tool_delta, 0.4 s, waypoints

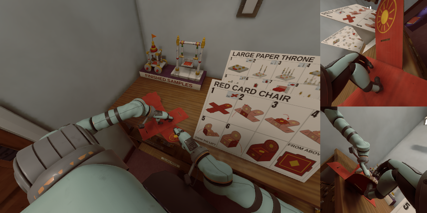R 28 462 210, -32 75 59, -35 -67 66, 14, tips 14 18 91, 15 52 92, 5 36 62. L -19 555 332, 20 98 2, -98 20 -9, 18, tips 14 -18 91, 14 -61 92, 5 -37 62. Base. Head 39 44. Camera 559, -7 77 63, 100 10 0

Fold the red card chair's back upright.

R497536504520501500496t500500500i501492500m500500500 L499501505501500500504t499504502i500500500 B500500500
